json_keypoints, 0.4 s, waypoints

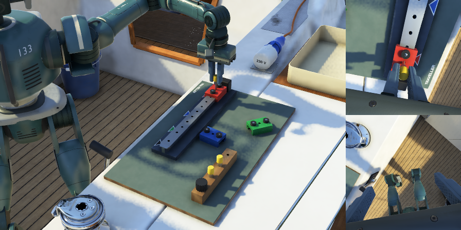R 449 -72 344, 0 0 -100, 0 -100 0, 110. L 160 615 101, 0 1 -100, -75 -66 -1, 15. Base. Camera 1438 111 956, -78 22 -59, 29 96 -3
{"right": {"points": [448.7, -72.3, 463.8, 448.8, -7.3, 343.8, 448.8, -137.3, 343.8]}, "left": {"points": [160.0, 614.4, 221.4, 147.1, 603.8, 101.3, 173.5, 627.1, 101.5]}, "base": [0.0, 0.0, 0.000]}

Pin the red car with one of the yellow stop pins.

{"right": {"points": [448.7, -72.4, 463.8, 448.8, -7.3, 343.8, 448.7, -137.3, 343.8]}, "left": {"points": [160.7, 614.5, 209.2, 150.8, 605.1, 89.2, 171.5, 623.5, 89.2]}, "base": [0.0, -0.1, 0.000]}
